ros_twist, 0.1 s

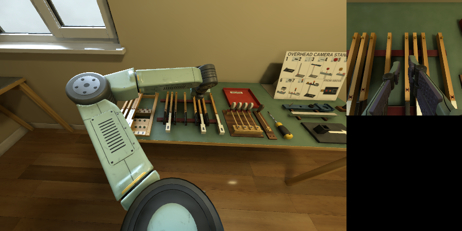R 772 -142 115, 61 -4 -79, -7 -100 0, 16. Camera 236 -2 518, 69 -1 -73, -2 -100 0

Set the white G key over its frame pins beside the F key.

twist: {linear: {x: -0.013, y: -0.228, z: -0.009}, angular: {x: -0.07, y: -0.34, z: 0.02}}
gripper: {position: 0.016}
